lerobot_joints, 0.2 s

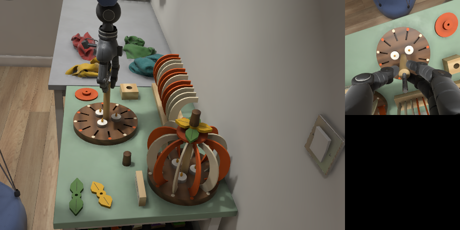R joints 108 29 -112 120 -71 6 109, 638 -82 183, 1 0 -100, 34 94 0, 13, tips 0 -18 176, 15 17 179, -15 18 178. Torso joints 691. Base. Camera 580 -1170 830, 23 79 -57, 97 -19 13
{"j1.pos": 107.5, "j2.pos": 29.4, "j3.pos": -111.9, "j4.pos": 120.0, "j5.pos": -71.3, "j6.pos": 6.2, "j7.pos": 108.6, "grip.pos": 8, "thumb_x.pos": 0.0, "thumb_y.pos": -17.7, "thumb_z.pos": 176.4, "index_x.pos": 15.2, "index_y.pos": 17.1, "index_z.pos": 178.6, "middle_x.pos": -15.2, "middle_y.pos": 17.7, "middle_z.pos": 178.2, "t1.pos": 690.6, "forward.pos": 0.0, "left.pos": 0.0, "turn_left.pos": 0.0}

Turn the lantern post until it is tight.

{"j1.pos": 106.8, "j2.pos": 29.8, "j3.pos": -110.6, "j4.pos": 120.2, "j5.pos": -72.1, "j6.pos": 5.9, "j7.pos": 133.1, "grip.pos": 0, "thumb_x.pos": 0.0, "thumb_y.pos": -10.5, "thumb_z.pos": 173.6, "index_x.pos": 15.2, "index_y.pos": 10.3, "index_z.pos": 176.3, "middle_x.pos": -15.2, "middle_y.pos": 12.0, "middle_z.pos": 176.2, "t1.pos": 689.4, "forward.pos": 0.0, "left.pos": 0.0, "turn_left.pos": 0.0}
